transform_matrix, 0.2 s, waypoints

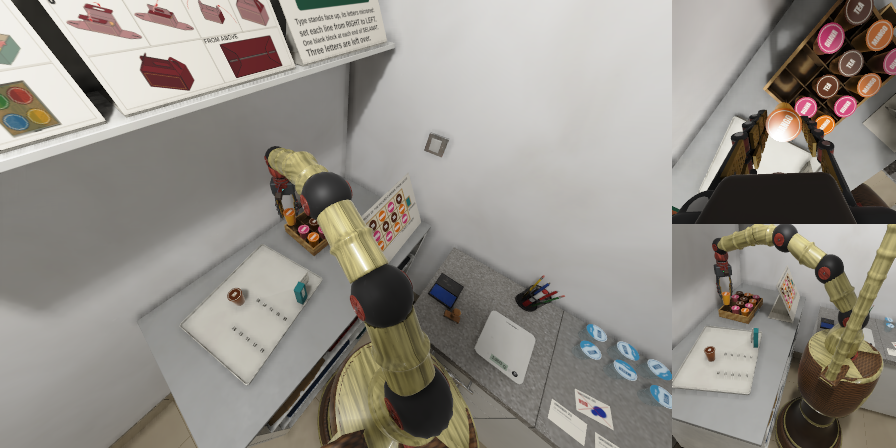R 793 145 1018, -1 0 -100, -29 -96 1, 52. Base. Camera 56 169 1751, 62 -21 -76, -32 -95 0
matrix: 0.956 -0.293 -0.009 0.793 -0.293 -0.956 -0.003 0.145 -0.007 0.005 -1.000 1.018; gripper: 0.052
base: 0.000 0.000 0.000

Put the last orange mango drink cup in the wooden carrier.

matrix: 0.956 -0.294 -0.002 0.831 -0.294 -0.956 -0.007 0.104 0.001 0.007 -1.000 1.012; gripper: 0.043
